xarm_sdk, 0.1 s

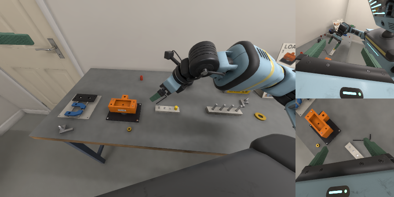R 495 -152 147, 41 35 -84, 63 -77 -1, 110. L 439 198 374, -11 -99 -7, -99 11 -1, 110. Base. Head -14 47. Camera 193 -19 447, 66 -16 -73, -24 -97 0
right.set_servo_cartesian([494.7, -151.8, 146.8, -179.1, -32.9, 38.7])
right.set_gripper_position(850)
left.set_servo_cartesian([439.0, 197.6, 374.5, -170.4, -85.9, -105.8])
left.set_gripper_position(850)
base.move(0.0, 0.0, 0.0)
head.move(-13.8, 47.0)

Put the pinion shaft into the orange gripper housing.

right.set_servo_cartesian([494.7, -151.8, 136.8, -179.0, -32.9, 38.7])
right.set_gripper_position(541)
left.set_servo_cartesian([438.9, 197.6, 374.5, -170.3, -85.9, -105.9])
head.move(-13.7, 46.9)
